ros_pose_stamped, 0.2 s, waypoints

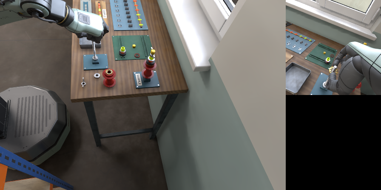R 542 -65 936, 4 31 -95, 100 -6 2, 10, tips 23 36 129, 24 76 131, 8 54 76, -13 51 67. Base. Camera 529 -666 1467, 23 48 -85, 96 -24 13
pose: {position: {x: 0.5418, y: -0.0652, z: 0.9356}, orientation: {x: -0.719, y: -0.676, z: -0.122, w: 0.101}}
gripper: {position: 0.0103}
thumb: {thumb_x: 0.0226, thumb_y: 0.0355, thumb_z: 0.1290}
index: {index_x: 0.0241, index_y: 0.0761, index_z: 0.1305}
middle: {middle_x: 0.0081, middle_y: 0.0538, middle_z: 0.0760}
ring: {ring_x: -0.0134, ring_y: 0.0512, ring_z: 0.0672}
base: {forward: 0.0000, left: 0.0000, turn_left: 0.000}

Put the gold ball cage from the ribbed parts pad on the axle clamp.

pose: {position: {x: 0.5418, y: -0.0652, z: 0.8956}, orientation: {x: -0.720, y: -0.676, z: -0.123, w: 0.100}}
gripper: {position: 0.0000}
thumb: {thumb_x: 0.0229, thumb_y: 0.0415, thumb_z: 0.1267}
index: {index_x: 0.0249, index_y: 0.0703, index_z: 0.1282}
middle: {middle_x: 0.0081, middle_y: 0.0538, middle_z: 0.0759}
ring: {ring_x: -0.0133, ring_y: 0.0512, ring_z: 0.0671}
base: {forward: -0.0003, left: 0.0000, turn_left: 0.000}
